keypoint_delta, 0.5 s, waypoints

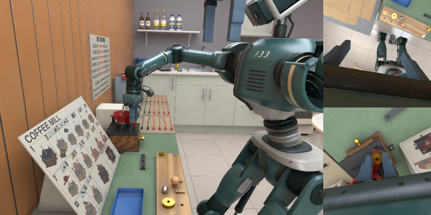R -116 316 934, -1 100 0, -27 0 -96, 21. L 112 -25 451, 0 100 0, -16 0 99, 110. Base. Camera 1224, 1 26 96, 100 -3 0

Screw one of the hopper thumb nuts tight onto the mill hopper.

R499500499511500466493500537 L500500500 B500500500
